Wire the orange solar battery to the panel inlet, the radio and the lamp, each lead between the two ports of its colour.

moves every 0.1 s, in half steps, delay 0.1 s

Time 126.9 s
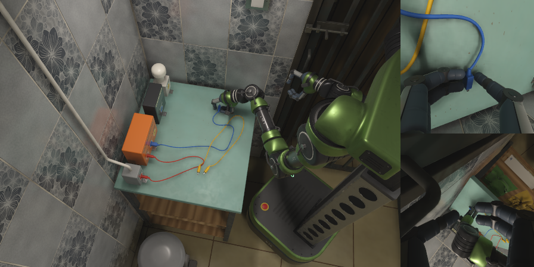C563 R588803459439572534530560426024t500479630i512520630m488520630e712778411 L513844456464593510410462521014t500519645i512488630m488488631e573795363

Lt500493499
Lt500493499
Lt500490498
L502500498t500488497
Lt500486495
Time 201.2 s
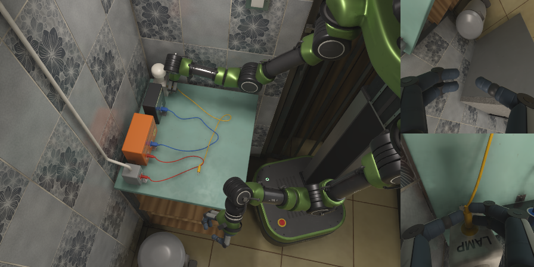C563 R456838484485598486481483403006t500488629i512510630m488513630e545778452 L499804301445582488548520414024t500521630i512480630m488480630e598794328

hold
Ri500490495
hold
Rt500514491i500490494m500489495
Ri500489494
hold
Rt500514490m500489494
R500496500t500515490m500488494
R496496499i500488493
R494496500500498500500
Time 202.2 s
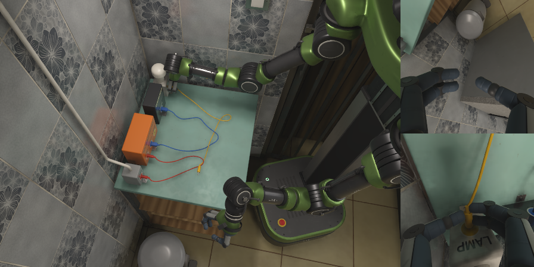C563 R456838484485598486481483403005t500489628i512510630m488513630e545778452 L499804301445582488548520414024t500521630i512480630m488480630e598794328

R492496501t500516488i500487492m500487493
R488496502501496502500
R486496502
R484496503501496502500
R482494504
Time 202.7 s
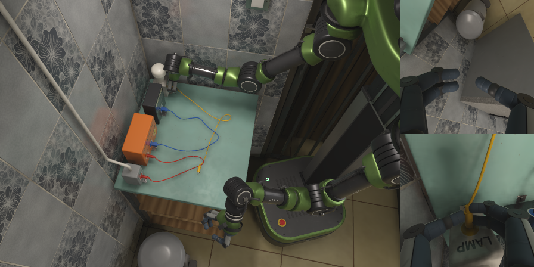C563 R456838484485598485482483403005t500490627i512510630m488513630e544777453 L499803301445582488548520414024t500521630i512480630m488480630e598794328

R482494504
R482494504501498502500
hold
hold
hold
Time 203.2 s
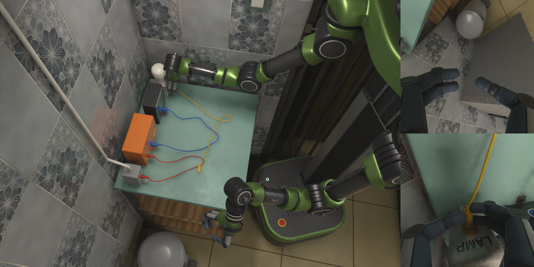C563 R456838484485598485484483403005t500490627i512510630m488513630e544776453 L499803301445582488548520414024t500521630i512480630m488480630e598794328

R482492502500506500500
R479490501500512500500
R479490501500512500500
hold
R487492500
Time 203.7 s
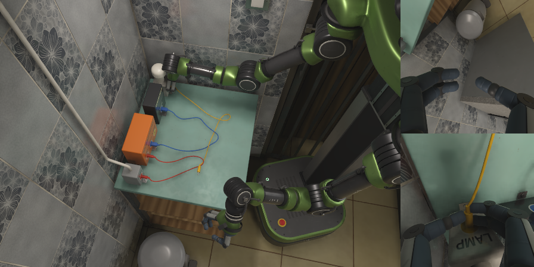C563 R455838484485598486479483404005t500490627i512510630m488514630e542775453 L499804301445582488548520414024t500521630i512480630m488480630e598794328

R487490500501502502500
R487492500500506500500
R487494498500510500500
R485496501500504500500
R485498501501496502500
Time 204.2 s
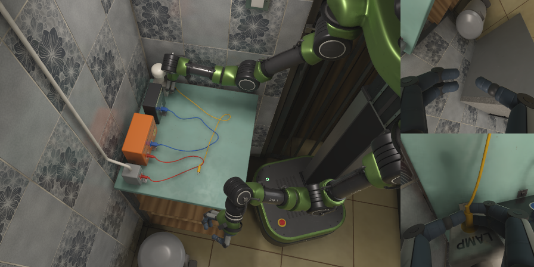C563 R455838484485598486475483405005t500490627i512510630m488514630e542775453 L499803301445582488548520414024t500521630i512480630m488480630e598794328

R486496502501488504500
R487494504501488504500
R486494502
R488494502501502502500
R487494500
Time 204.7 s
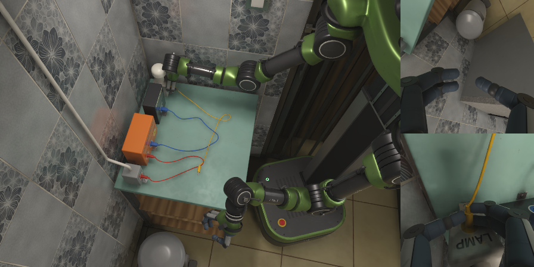C563 R455838484485598486481483403005t500490627i512510630m488514630e543775453 L499803301445582488548520414024t500521630i512480630m488480630e598794328

hold
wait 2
R492494501
R497494499
R501494497
R505496496500500500500
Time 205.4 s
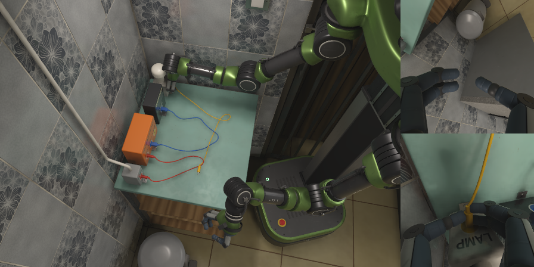C563 R455838484485598486479483404005t500490627i512510630m488514630e543776453 L499803301445582488548520414024t500521630i512480630m488480630e598794328

R505496496
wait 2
Rt500515490i500487493
Rt500509494i500492495m500491494
Rt500498500i500502499m500499498
Rt500490503i500509501m500506500
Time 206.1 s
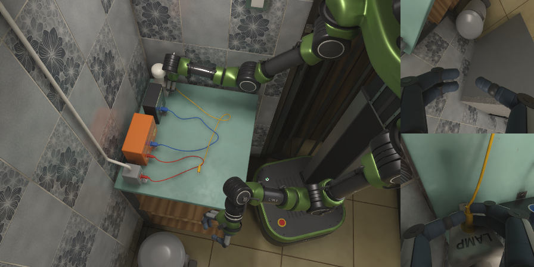C563 R455838484485598486479483404005t500490627i512510630m488514631e544776453 L499804301445582488548519414024t500521630i512480630m488480630e598794328

Rt500489503i500510501m500506500
Rt500489502i500510501m500507500
Rt500496500i500504500m500503500
Rt500499500i500501500m500501500
R502496499t500501500i500499500
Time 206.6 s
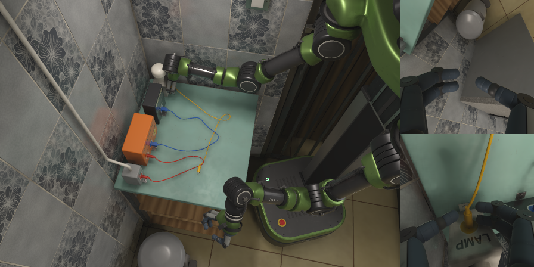C563 R455838484485598486479483404026t500478629i512521631m488521630e544777453 L499804301445582488548520414024t500521630i512480630m488480630e598794328

R504490501
R506482500501500502500
R512474498504500507500
R517468494509502514500
R527466481516500524500
R536466463521498533500
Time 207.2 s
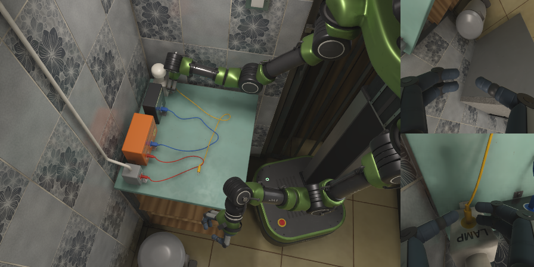C563 R456834484482598488479484403025t500479629i512520630m488521630e547779452 L499804301445582488548519414024t500521630i512480630m488480630e598794328

R545472439528488539500
R551476418533478542500
R554480400535466537500
R554482390535456531500
R554484381533450523500
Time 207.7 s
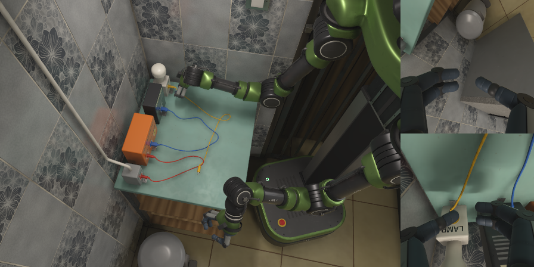C563 R464829472458590503491499400025t500479629i512520630m488520630e571793441 L499804301445582488548520414024t500521630i512480630m488480630e598794328

R552486376528446516500
R549488374525448511500
R549488372520448508500
R547490373516450505500
R547492373514450504500
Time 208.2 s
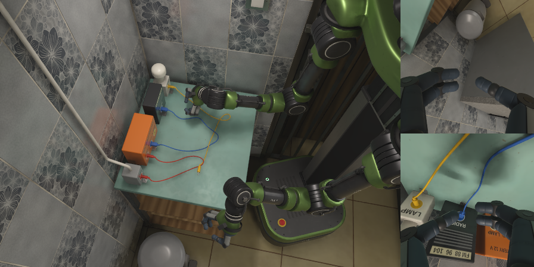C563 R474826446446584503526521406025t500479629i512520630m488520630e594798437 L499804301445582488548520414024t500521630i512480630m488480630e598794328

R545492374513450500500
R545494374513448500500
R543494374510448499500
R541496375510446499500
R541498375512444498500
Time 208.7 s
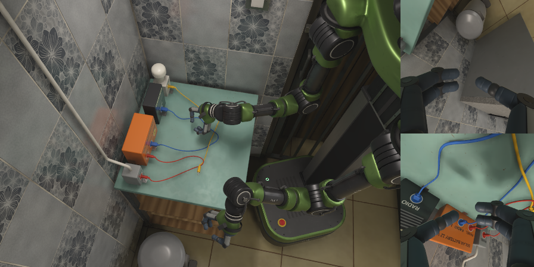C563 R483824419446584492557530424025t500479629i512520630m488520630e604798438 L499804301445582488548520414024t500521630i512480630m488480630e598794328

R541502375514442498500
R539506376516440499500
R537510381516442499500
R533514395516448499500
R530518410515456499500
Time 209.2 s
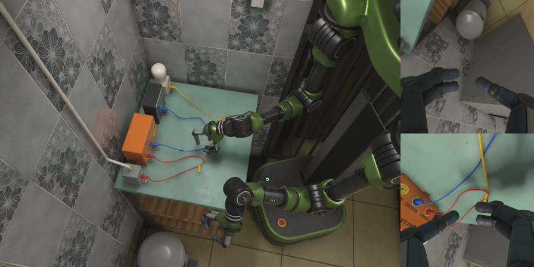C563 R491825393453586481583536457025t500479629i512520630m488520630e606798440 L499804301445582488548520414024t500521630i512480630m488480630e598794328

R521518434512470498500
R515516455508480499500
R509510476
R505504490
hold
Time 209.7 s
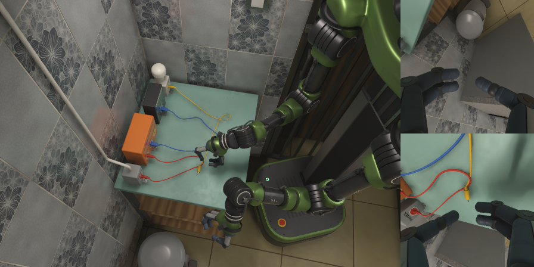C563 R496829379458588479590538479025t500479629i512520630m488520630e604798439 L499804301445582488548520414024t500521630i512480630m488480630e598794328

hold
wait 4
R501500504
hold
hold
hold
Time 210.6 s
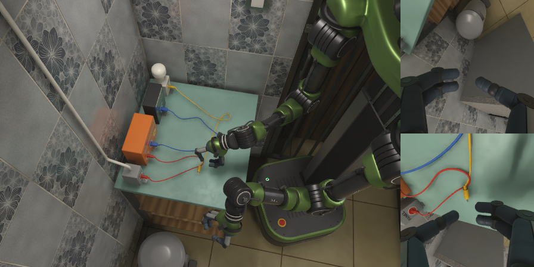C563 R496829379458588478590538479025t500479629i512520630m488520630e604798439 L499804301445582488548520414024t500521630i512480630m488480630e598794328

R497504499500500494500
R494508496502500487500
R487518492505500477500
R481526487508498466500
R474536483509498457500
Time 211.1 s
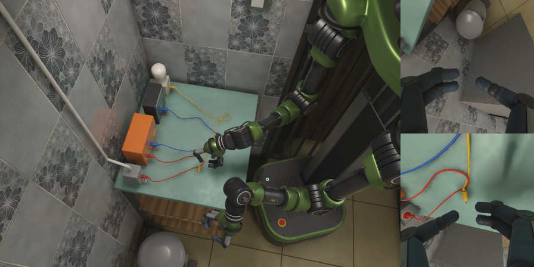C563 R494831379465592480593531480025t500479629i512520630m488520630e601798437 L499804301445582488548520414024t500521630i512480630m488480630e598794328

R468542481509496451500
R470544480509496451500
R474544483508498455500
R484538489506498467500
R489532493504500480500
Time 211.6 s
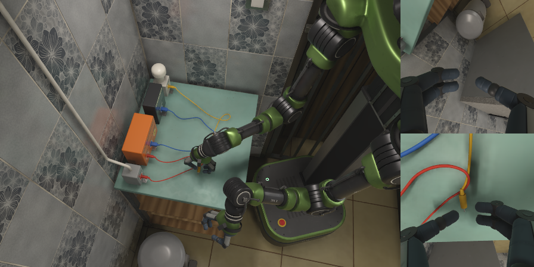C563 R489841375498599485599500483025t500479629i512520631m488520630e583795426 L499804301445582488548520414024t500521630i512480630m488480630e598794328

R497524497503500491500
R500518500501500496500
R501514502
R501514504
R501510510
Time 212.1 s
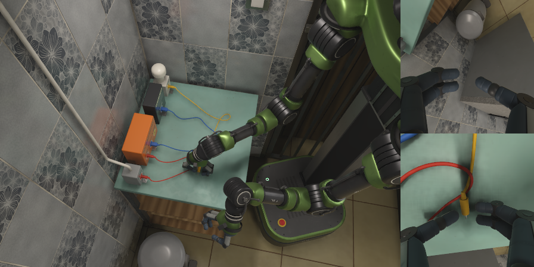C563 R488845374505599487598493483025t500479629i512520631m488520630e577793423 L499804301445582488548520414024t500521630i512480630m488480630e598794328

R504506518
R506504525
R507504529
R508504531
R508504531
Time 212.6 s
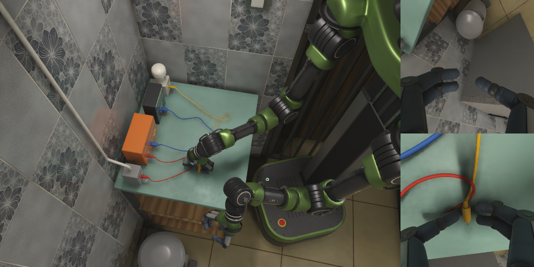C563 R488846378505599486598493483023t500480629i512520631m488520630e578794424 L499804301445582488548520414024t500521630i512480630m488480630e598794328

R508504525t500498502
hold
R504504505501500504500
R501504497502500508500
R499506492503500510500t500498502
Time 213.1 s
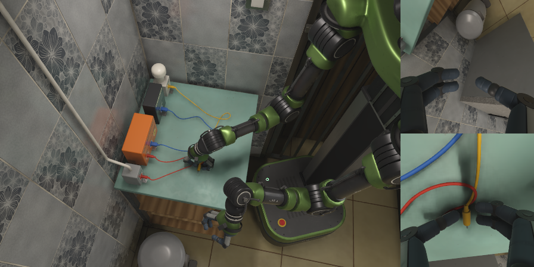C563 R489846381503599487598494483023t500480629i512520631m488520630e580795426 L499804301445582488548520414024t500521630i512480630m488480630e598794328

R498506488501500510500
Rt500497502
hold
hold
R502504499500500500500
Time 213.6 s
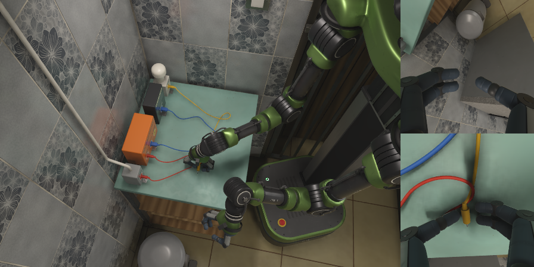C563 R488846380498599488599500483023t500480629i512520630m488520630e582795426 L499804301445582488548520414024t500521630i512480630m488480630e598794328

Rt500496502
hold
R501504504
R501504510
R500504513t500496503
R500504513i500500501
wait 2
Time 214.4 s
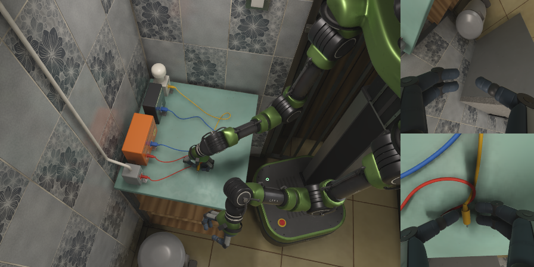C563 R488846380497599488599500483024t500479630i512520631m488520630e582795427 L499804300445582488548520414024t500521630i512480630m488480630e598794328

hold
hold
Ri500500499
R503506510
R502506514t500497501
hold
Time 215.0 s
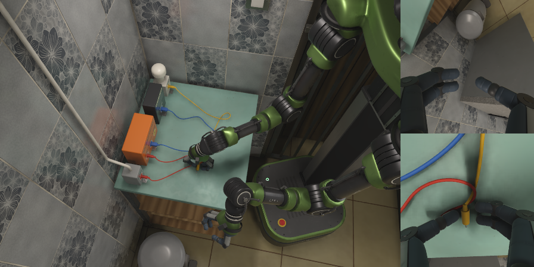C563 R488846381497599488599501483024t500479630i512520630m488520630e582795427 L499804301445582488548520414024t500521630i512480630m488480630e598794328

hold
hold
R504504505
hold
hold
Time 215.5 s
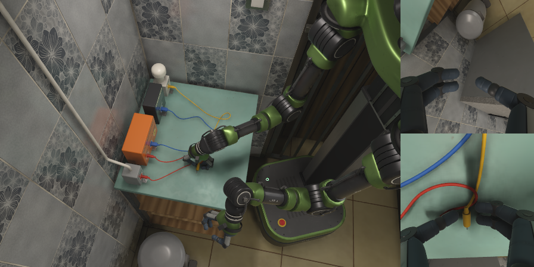C563 R488846382497599488599500483025t500478630i512520630m488520630e583795427 L499804301445582488548520414024t500521630i512480630m488480630e598794328

R503504501t500504501i500496501m500495501
R501506497t500505500m500495500
Rt500505500i500495500m500495500
Rt500505500i500495500m500495500
Rt500505500i500495500m500495500
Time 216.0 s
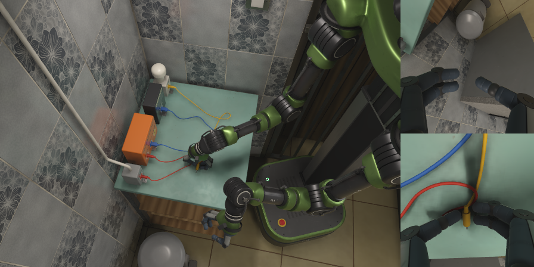C563 R487846382497599488599500483016t500482629i512516631m488516631e582795427 L499804301445582488548520414024t500521630i512480630m488480630e598794328

Rt500505500i500495500m500495500
Rt500504500i500495500m500495499
R504504501t500499500i500495500m500500499
Ri500495500
Ri500495500
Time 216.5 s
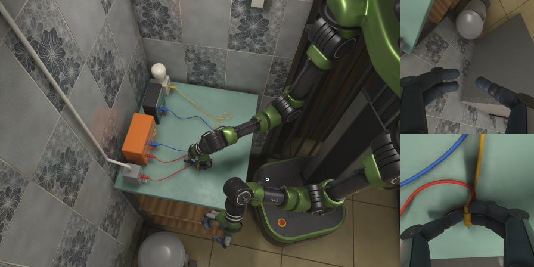C563 R488846382498599488599500483008t500486629i512510631m488512631e582795427 L499804301445582488548520414024t500521630i512480630m488480630e598794328

Rt500499501i500495500
Ri500495500
R503502501t500501500i500499500m500499500
R503500501t500505498i500497498m500496499
R503494501t500509495i500494496m500494497
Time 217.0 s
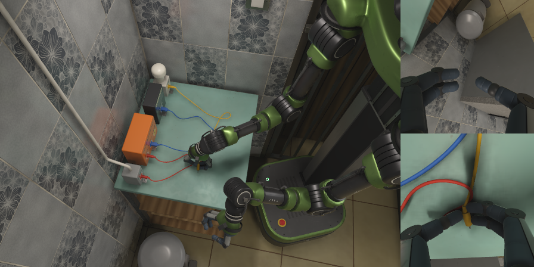C563 R488846382498599488599500483008t500485629i512507631m488512630e582795427 L499804301445582488548520414024t500521630i512480630m488480630e598794328

R503488501t500509495i500493496m500493497
R502480499
R502474499t500508496
R502476499
hold
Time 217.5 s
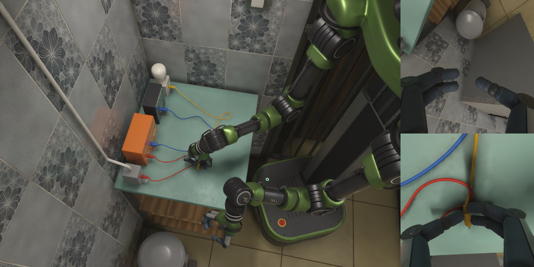C563 R488843382498599488599500483005t500487628i512508631m488512630e582795427 L499804301445582488548520414024t500521630i512480630m488480630e598794328

R500490500m500493496
hold
hold
hold
R503494501497504505500
R503486503496510512500
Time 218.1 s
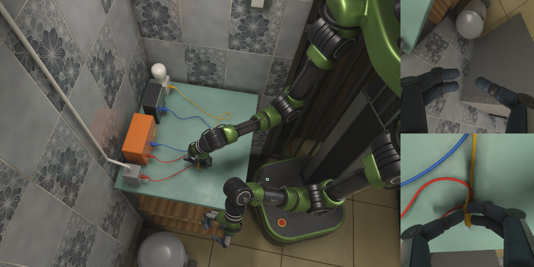C563 R488842382498599488599500483005t500487628i512508631m488512630e582795427 L499804301445582488548520414024t500521630i512480630m488480630e598794328

R504472505492518520500
R505460509486528528500
R504450513482540533500
R504444520478548537500
R500444525476554535500
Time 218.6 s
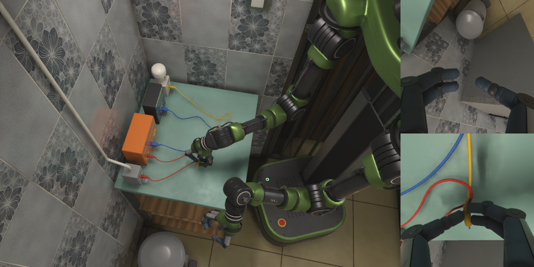C563 R488836383482597482594512468005t500487628i512508631m488512630e589797430 L499804301445582488548520414024t500521630i512480630m488480630e598794328

R496448533473558532500
R491456543472562524500
R485466551471564516500
R477476558471566507500
R468490563471566501500
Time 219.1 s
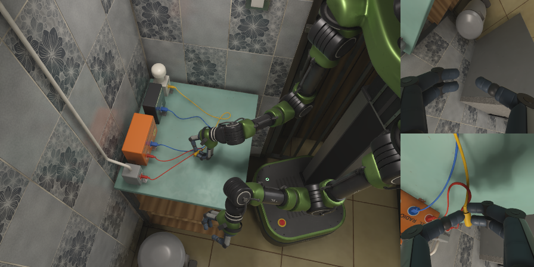C563 R486826390454586479569520430005t500488628i512508631m488512630e596798434 L499804301445582488548520414024t500521630i512480630m488480630e598794328

R459500566472566492500
R450508565472562486500
R441516564472558480500
R435522559470554474500
R430526555471550470500
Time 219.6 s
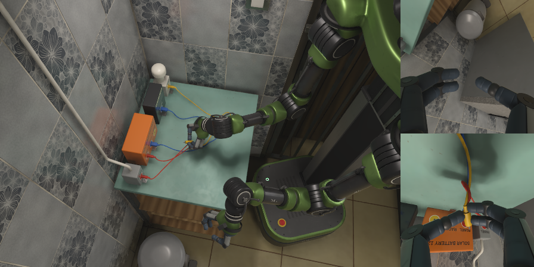C563 R476826403450585483531500405005t500488628i512508631m488512631e587796431 L499804301445582488548520414024t500521630i512480630m488480630e598794328

R425528548470546466500
R421528543469540464500
R420528537469536462500
R424524531469532462500
R433520526472526465500
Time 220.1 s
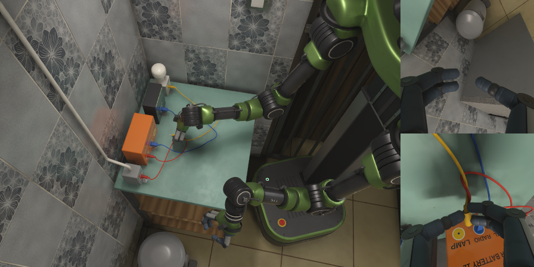C563 R461833413465591478495475403005t500488628i512508631m488512630e563789428 L499804301445582488548520414024t500521630i512480630m488480630e598794328

R449514519478520471500
R466510511485512480500
R483504506492508488500
hold
hold
